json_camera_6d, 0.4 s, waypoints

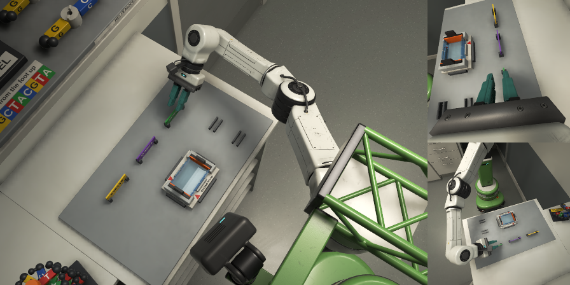R -118 -119 1335, -37 80 46, -83 -51 22, 20. Base. Camera 1303, -1 -38 -93
{"arm": {"position": [-0.118, -0.119, 1.335], "rotation": [-0.412, 0.302, -0.859, -0.831, -0.512, 0.219], "gripper": 0.020}, "base": [0.000, 0.000, 0.000]}

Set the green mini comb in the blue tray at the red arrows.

{"arm": {"position": [-0.122, -0.120, 1.374], "rotation": [-0.416, 0.309, -0.855, -0.830, -0.514, 0.218], "gripper": 0.020}, "base": [0.000, 0.000, 0.000]}
